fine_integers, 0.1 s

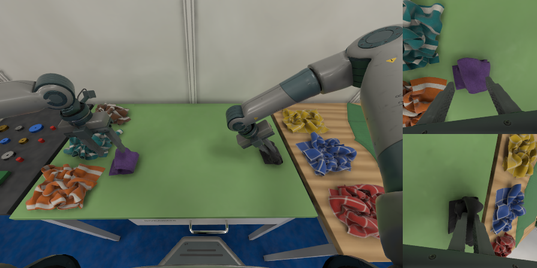R 511 -297 842, 1 -69 -72, 2 -72 69, 13. L 464 342 905, 2 -8 -100, 14 -99 8, 70. Base. Head 0 48. Camera 134 2 1369, 67 0 -75, 0 -100 0
51080,-29736,84191,23779,214,7,1264,46364,34242,90515,30513,2231,144,6994,0,0,0,12,8378

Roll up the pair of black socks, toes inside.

51137,-30641,84205,23721,197,2,610,46368,34241,90508,30528,2233,140,6994,0,0,-2,14,8377
